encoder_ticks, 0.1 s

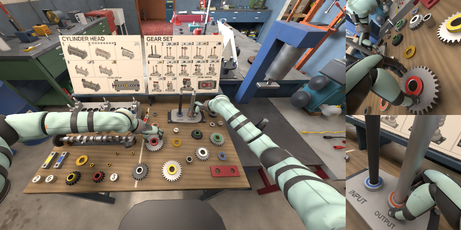R joints 46 32 -28 77 76 -64 43, 611 -123 33, -9 50 -86, 99 17 -1, 28, tips 13 11 104, 12 66 105, 5 38 53. L joints 74 59 -84 114 83 -41 15, 431 85 43, 0 0 -100, -34 94 0, 52, tips 12 -7 105, 20 -72 105, 6 -71 105. Torso joints 246. Base. Head -1 41. Camera 142 -2 549, 66 -2 -75, -2 -100 0
2570,2415,1734,2922,2907,1325,2538,28,13,11,104,12,66,105,5,38,53,2888,2725,1097,3348,2998,1581,2218,52,12,-7,105,20,-72,105,6,-71,105,246,0,0,2048,2033,2518

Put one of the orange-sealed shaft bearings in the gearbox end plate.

2573,2423,1737,2928,2917,1316,2543,32,13,7,104,12,70,105,5,37,55,2873,2717,1095,3341,2978,1589,2218,52,12,-7,105,20,-72,105,6,-71,105,246,0,0,2048,2033,2518
